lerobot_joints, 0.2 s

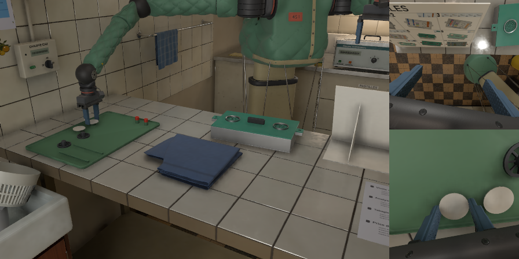R joints 89 114 -119 83 -86 60 -86, 232 -1019 28, 0 0 -100, 81 -59 0, 50. L joints 93 32 -82 114 -83 98 -151, 657 3 397, 0 0 -100, -81 -59 0, 110. Torso joints 851. Base. Camera 1707 -849 589, -90 18 -40, 20 98 0
{"right_j1.pos": 89.0, "right_j2.pos": 114.3, "right_j3.pos": -118.9, "right_j4.pos": 83.2, "right_j5.pos": -85.9, "right_j6.pos": 59.9, "right_j7.pos": -85.9, "right_grip.pos": 46, "left_j1.pos": 93.4, "left_j2.pos": 31.6, "left_j3.pos": -81.7, "left_j4.pos": 113.5, "left_j5.pos": -83.5, "left_j6.pos": 97.9, "left_j7.pos": -151.2, "left_grip.pos": 100, "t1.pos": 850.9, "forward.pos": 0.0, "left.pos": 0.0, "turn_left.pos": 0.0}

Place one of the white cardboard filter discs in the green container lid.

{"right_j1.pos": 87.4, "right_j2.pos": 115.5, "right_j3.pos": -115.2, "right_j4.pos": 84.7, "right_j5.pos": -86.3, "right_j6.pos": 62.2, "right_j7.pos": -85.6, "right_grip.pos": 37, "left_j1.pos": 93.4, "left_j2.pos": 31.7, "left_j3.pos": -81.6, "left_j4.pos": 113.6, "left_j5.pos": -83.5, "left_j6.pos": 97.9, "left_j7.pos": -151.2, "left_grip.pos": 100, "t1.pos": 851.0, "forward.pos": 0.0, "left.pos": 0.0, "turn_left.pos": 0.0}
